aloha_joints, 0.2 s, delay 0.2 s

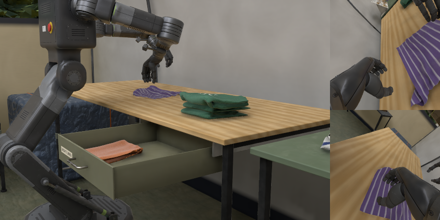R joints 72 27 -89 91 95 -52 -39, 418 20 869, 0 -1 -100, -10 100 -1, 50, tips 15 14 125, 21 79 125, 4 79 125, -12 80 122, -27 82 109. L joints 78 34 -78 49 -70 59 111, 644 246 929, 18 2 -98, -34 94 -4, 50, tips 15 -14 124, 21 -79 125, 4 -79 125, -13 -79 122, -28 -82 109. Torso joints 324. Base. Camera -567 -1641 1062, 54 83 -18, 84 -55 0
[1.363, 0.600, -1.364, 0.856, -1.215, 1.028, 1.936, 0.52, 0.015, -0.014, 0.124, 0.021, -0.079, 0.125, 0.004, -0.079, 0.125, -0.013, -0.079, 0.122, -0.028, -0.082, 0.109, 1.257, 0.467, -1.547, 1.596, 1.655, -0.913, -0.678, 0.52, 0.015, 0.014, 0.125, 0.021, 0.079, 0.125, 0.004, 0.079, 0.125, -0.012, 0.080, 0.122, -0.027, 0.082, 0.109, 0.324, 0.000, 0.000, 0.000]

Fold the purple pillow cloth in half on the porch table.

[1.360, 0.612, -1.361, 0.869, -1.211, 1.027, 1.934, 0.52, 0.015, -0.014, 0.124, 0.021, -0.079, 0.125, 0.005, -0.080, 0.125, -0.013, -0.080, 0.122, -0.028, -0.082, 0.109, 1.261, 0.461, -1.550, 1.601, 1.645, -0.912, -0.661, 0.52, 0.015, 0.014, 0.125, 0.021, 0.080, 0.125, 0.004, 0.079, 0.125, -0.012, 0.080, 0.122, -0.027, 0.082, 0.109, 0.324, 0.019, -0.049, -0.008]
